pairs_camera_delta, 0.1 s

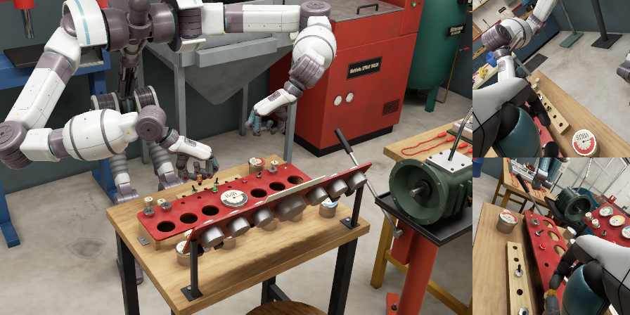R -111 71 1637, 9 86 51, 100 -7 -6, 4, tips 24 39 134, 27 71 136, 9 55 81. L 98 -72 1731, -3 86 51, 95 -14 29, 16, tips 24 -33 134, 26 -83 135, 9 -54 93. Base. Camera 1806, 3 -86 -51

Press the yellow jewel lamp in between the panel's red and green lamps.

R: position x=+50 y=-5 z=+3 rotation rx=-0.1 ry=+3.4 rz=+2.1 grip=-4 thumb thumb_x=+1 thumb_y=+5 thumb_z=-2 index index_x=+1 index_y=-5 index_z=-2 middle middle_x=+0 middle_y=+0 middle_z=+0 | L: position x=+0 y=+0 z=+0 rotation rx=+0.0 ry=+0.0 rz=+0.1 thumb thumb_x=+0 thumb_y=+0 thumb_z=-1 index index_x=+0 index_y=+0 index_z=+0 middle middle_x=+0 middle_y=+0 middle_z=+0 | base forward=+0 left=+0 turn_left=+0.0
